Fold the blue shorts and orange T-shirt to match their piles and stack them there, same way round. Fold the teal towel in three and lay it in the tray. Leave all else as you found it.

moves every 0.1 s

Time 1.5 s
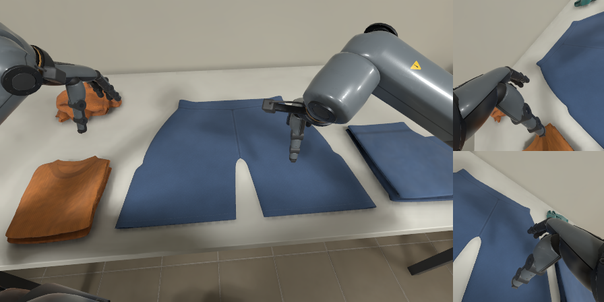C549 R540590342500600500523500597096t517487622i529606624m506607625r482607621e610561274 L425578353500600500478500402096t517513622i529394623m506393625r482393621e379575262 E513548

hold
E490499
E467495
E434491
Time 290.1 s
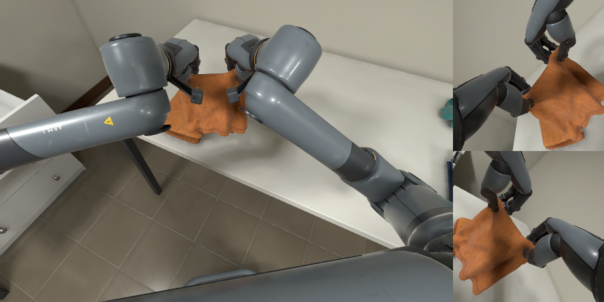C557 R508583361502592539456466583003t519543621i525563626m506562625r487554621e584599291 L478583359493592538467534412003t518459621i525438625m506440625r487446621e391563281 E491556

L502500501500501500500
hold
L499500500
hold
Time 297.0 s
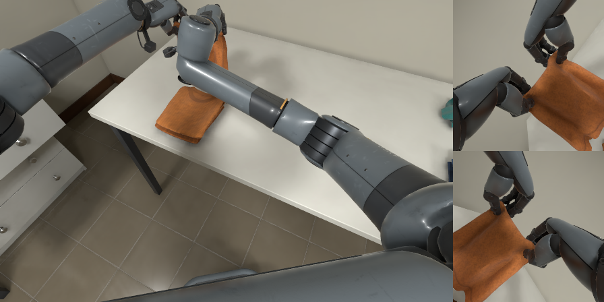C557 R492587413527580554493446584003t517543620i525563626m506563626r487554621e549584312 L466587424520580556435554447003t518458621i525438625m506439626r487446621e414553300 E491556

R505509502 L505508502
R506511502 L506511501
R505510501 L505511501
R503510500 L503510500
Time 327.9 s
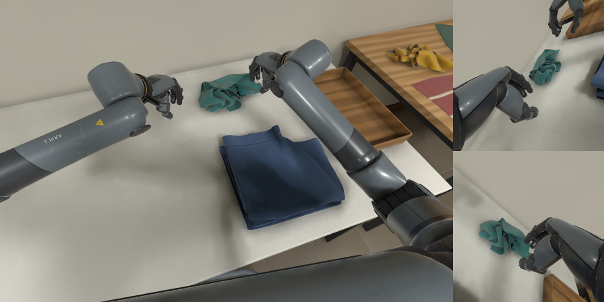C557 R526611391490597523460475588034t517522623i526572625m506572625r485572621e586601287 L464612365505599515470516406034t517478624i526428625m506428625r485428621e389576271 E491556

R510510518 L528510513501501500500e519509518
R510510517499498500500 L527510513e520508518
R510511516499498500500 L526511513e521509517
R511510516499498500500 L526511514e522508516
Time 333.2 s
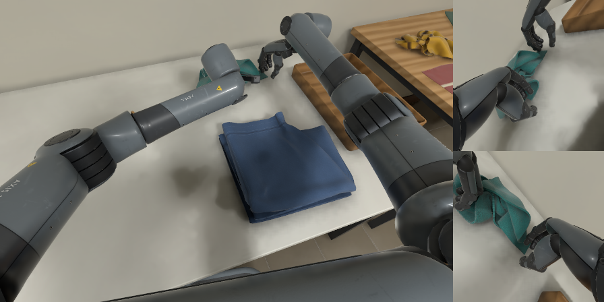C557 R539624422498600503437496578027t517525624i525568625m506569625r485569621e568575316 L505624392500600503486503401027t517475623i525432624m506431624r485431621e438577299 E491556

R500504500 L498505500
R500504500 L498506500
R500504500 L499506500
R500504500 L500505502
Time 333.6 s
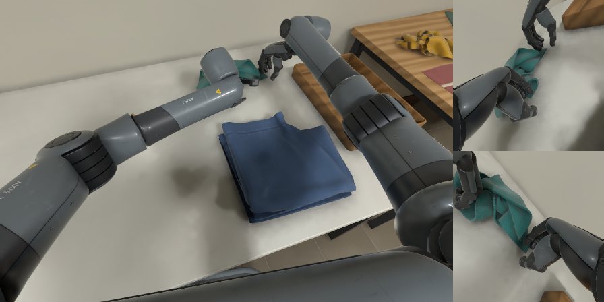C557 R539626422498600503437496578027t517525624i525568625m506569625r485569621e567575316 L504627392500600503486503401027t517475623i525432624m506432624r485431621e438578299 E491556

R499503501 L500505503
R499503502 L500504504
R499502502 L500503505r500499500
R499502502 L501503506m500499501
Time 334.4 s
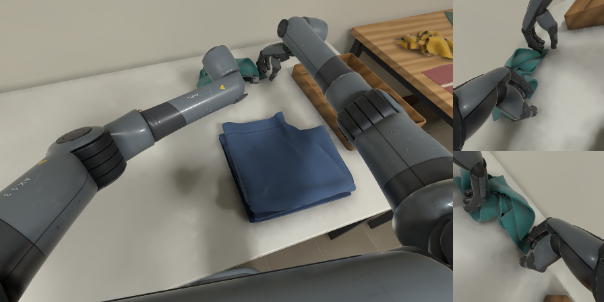C556 R538627424498600503437496578027t517525624i525568625m506569625r485569621e564573317 L505628396500600504486504401027t517475623i525432624m506433624r486432621e443577300 E491556

R499501502 L500503506
L500503504m500497501r500498501
L500503502r500497501
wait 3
Lm500498501
hold
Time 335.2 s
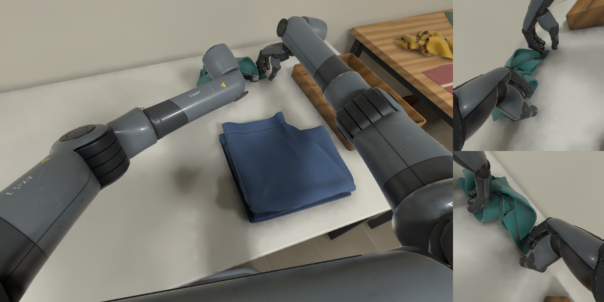C556 R538628424498600503437496578027t517525624i525568625m506569625r485569621e564573318 L505628398500600504486504401027t517475623i525432624m506431625r485431621e444576300 E491556

R500501501
Lm500498501
R500501501
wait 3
R500501501 L500503500500500499500
R500502501501500501500 L500503500501500499500
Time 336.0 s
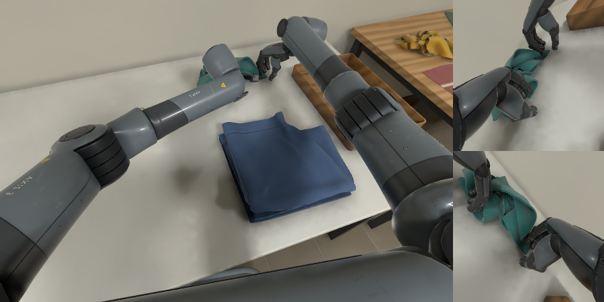C556 R538628424498600503437496578027t517525624i525568625m506569625r485569621e563573318 L505627398500600504486504401027t517475623i525432624m506431625r485431621e444576300 E491556

R500503501502500501500 L500504500501500499500
R501504500502500501500t500501500 L500504500501500499500m500500501r500499500
R501504500501500501500t500503499i500499500m500499500r500495500 L500503500t500499500m500501500r500504500
R500504501t501510498i500496499m500497499r501494500 L500503500500500500500t501491498i500504499m500503499r501506500
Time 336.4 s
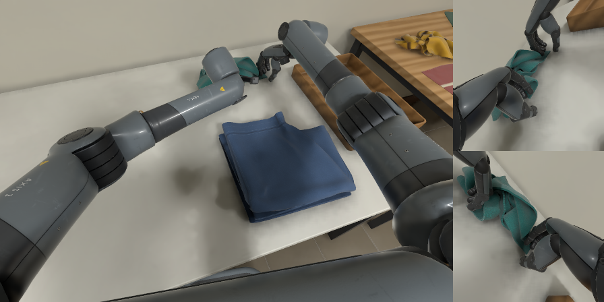C556 R538629424496600506437493577026t517526624i525568625m506569625r486568621e565575317 L505628398501600507486507401027t517475623i525432624m506432625r486432621e443577300 E491556

R499504501t500503500i500499500m500499500r500497500 Lt500498500i500502500m500502499r500502500
R499504500t501508498i500496499m500498499r500498500 Lt500495499i500503499m500503499r500504500
Rt501513496i499492498m500496499r500498500 L500503500t501488497i499507499m500505499
Rt499496501i500502501m500501501r500501500 Lt500499500i500501500m500501500r500501500
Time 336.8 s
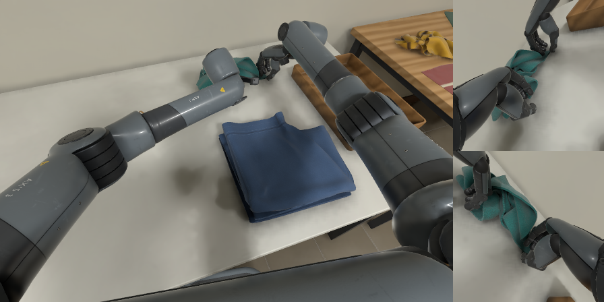C556 R538629425496600506437493577011t518537621i525563623m506565623r486563621e564575317 L505628398500600507486507401015t517467622i525436623m506435624r486437621e443577300 E491556

Rt499493502i500504501m500502501r500499500 Lt501494499i500504500m500502500r500502500
R501504500t500499501i500500501m500500501r500498500 L500503500t500505502i500498501m500499501r500501500
Rt501512497i500494499m500497499 Lt501494498i500504499m500503499r500503500
Rt502517494i499491497m500495498 Lt499506502i500498501m500499501r500499500
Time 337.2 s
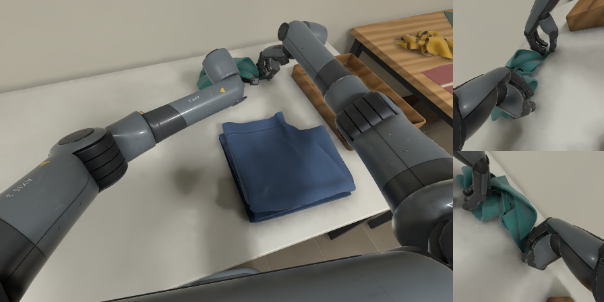C556 R538629425496600506437493577011t518537622i525563624m506565624r486561621e564574317 L505628398500600507486507401012t518465622i525438624m506435624r486438621e443577300 E491556

Rt502518493i499489496m500493498r500498500 Lt500497500i500502500m500502500r500503500
L500503500t499504502i500499501m500501501r500499500
Lt500496499i500503499m500502500r500503500
Rt501505499i500495499r500498500 L500504500t501486495i499508497m500505498r500504500
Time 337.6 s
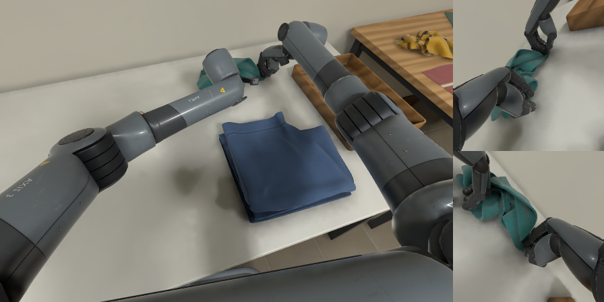C556 R538629425496600506437493577000t518548618i525557622m506558622r486560621e564574317 L505628398500600508486508401011t517466623i525439624m506436625r486439621e443577300 E491556

R500504500t501502500i500496499 Lt500503501i500499501m500502500r500499500
Rt500499501i500497500m500500501r500498500
R500505500t500496502i500499501m500501502r500498500 Lr500496500
Rt500494503i500500501 Lt499502501i500501500r500499500
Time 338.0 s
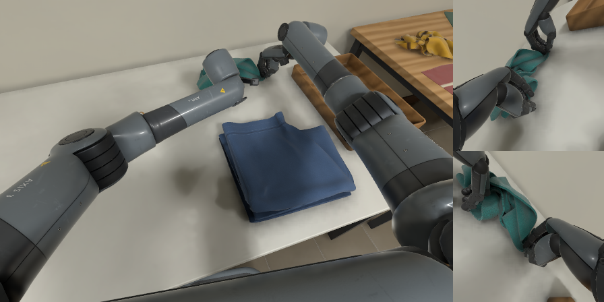C556 R538629425496600506437492577000t517546620i524557623m506558623r486557621e564574317 L505628398500600508486508401012t517467624i525439625m506438624r486439621e443578300 E491556

Rt501499501i500499500m500500501r500498500 L500504501t500498499r500503500
R501505500 Lt500493498i500505498m500502499r501506500
Rt501508497i500495499m500498500 Lt501485495i499509497m500504498
Rt501513495i499493498m500497499r500499500 Lt503477491i499513495m500507498
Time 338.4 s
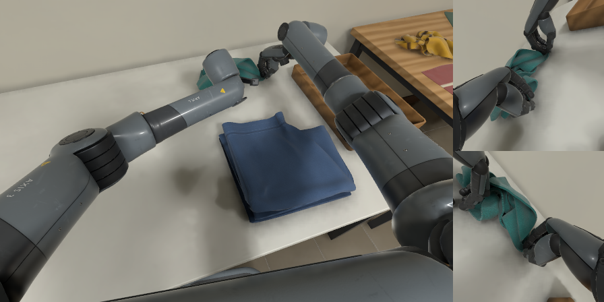C556 R538629425496600506437492577000t518545621i524556623m506557623r487556621e564574317 L505629398500600508486508401002t517460622i524444623m506439623r487444621e443578300 E491556

R501505499m500497499 Lt500505502i500498501m500501501r500499500
Rt502508497r500498500 Lt500508504i500497502m500502502r500498500
Rt502505498i500494498 Lt501499500i500502500m500500501r500501500
Rt502503499i500496499m500499500 Lt502481492i499511496m500504498r500503500
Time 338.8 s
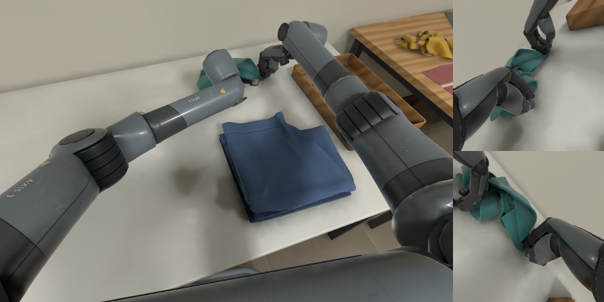C556 R538629425496600506437492577000t517547620i524556623m506556623r487554621e564574317 L505629398500600507486507401002t517462623i524443624m506442624r487444621e443578300 E491556

Rt503512494i499490496m500497499 L499504501t500498501i500503501m500504501r500504500
Rt504522488i499485493m500494497 Li500502501m500503501r500504500
Rt504522488m500494497 L500503500t500502502i500504500m500503501r500504500
Ri499485493 Lt500498501i499507499m500505500r500504500
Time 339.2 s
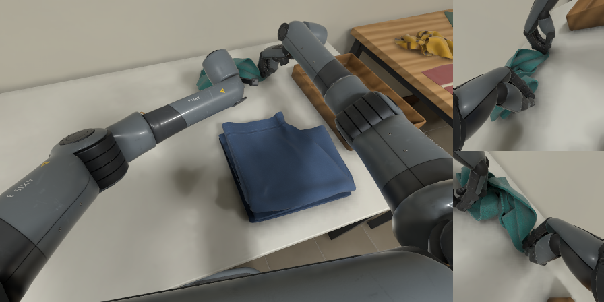C556 R538629425496600506437492577000t516549619i524555623m506555623r487553621e564575317 L505629398501600507486507401000t517457623i524446625m506446625r487449621e443578300 E491556

Ri499484493 Lt500497501m500505500r500504500
Rt505520489m500494497 Lt500497500m500506499
Rr500499500 Lt501491497i499509497m500504498r500501500
Lt503479491i499517494m500508496
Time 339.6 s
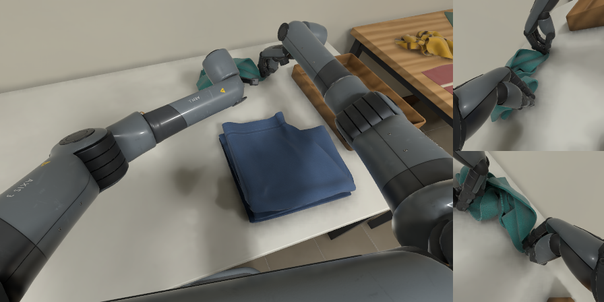C556 R538629425496600506437492577000t516550619i524556623m506555623r487553621e564574317 L505629398501600507486507401000t516456624i524447626m506449626r487453621e443578300 E491556

Lt505467483i498523490m500511494
Lt506465481i498524488m500512493
hold
Li498523489m500511494
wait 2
